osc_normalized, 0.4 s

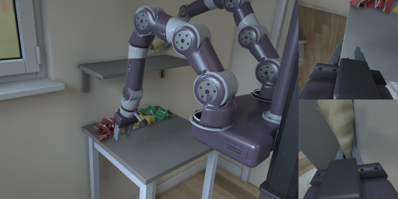R 670 -201 1212, 61 -1 -79, 79 -1 61, 25. L 448 247 884, 30 0 -95, 0 -100 0, 45. Base. Camera -332 803 1407, 70 -63 -35, -66 -75 5

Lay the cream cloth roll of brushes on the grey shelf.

[0.298, -0.061, -0.109, 0.002, -0.019, 0.004, 0.57, 0.000, 0.000, 0.000, 0.000, 0.000, 0.000, 0.05, 0.000, 0.000, 0.000]
